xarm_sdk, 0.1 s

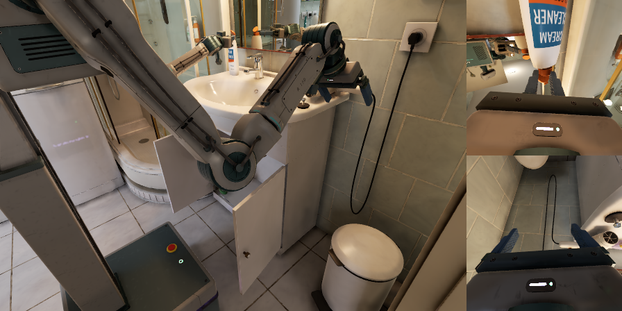R 677 -399 945, 60 -12 -79, 0 99 -15, 110. L 868 380 1055, 91 42 6, -42 90 10, 23. Camera 22 -721 1189, 50 68 -53, 78 -62 -7
right.set_servo_cartesian([676.7, -399.3, 945.5, -169.2, 36.3, -173.7])
right.set_gripper_position(850)
left.set_servo_cartesian([867.8, 379.8, 1055.4, 60.3, 83.6, 85.4])
left.set_gripper_position(176)

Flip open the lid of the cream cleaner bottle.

right.set_servo_cartesian([676.3, -399.2, 945.8, -169.2, 36.4, -173.7])
left.set_servo_cartesian([867.8, 379.1, 1062.5, 138.4, 83.5, 164.2])
